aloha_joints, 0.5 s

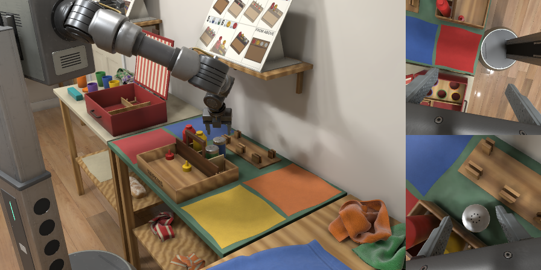R joints 49 54 -78 88 -39 -18 75, 546 -359 119, 38 23 -90, 53 -84 1, 72. L joints 129 8 -110 124 -46 22 -78, 371 16 475, -5 -17 -98, -95 30 0, 110. Torso joints 919. Base. Camera -640 -1296 842, 68 59 -44, 64 -77 -3
[2.245, 0.148, -1.926, 2.164, -0.804, 0.390, -1.355, 1.00, 0.859, 0.944, -1.367, 1.541, -0.672, -0.307, 1.312, 0.65, 0.919, 0.000, 0.000, 0.000]

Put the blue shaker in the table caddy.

[2.245, 0.148, -1.926, 2.164, -0.804, 0.390, -1.354, 1.00, 0.851, 0.934, -1.368, 1.525, -0.663, -0.304, 1.304, 0.63, 0.919, 0.000, 0.000, 0.000]
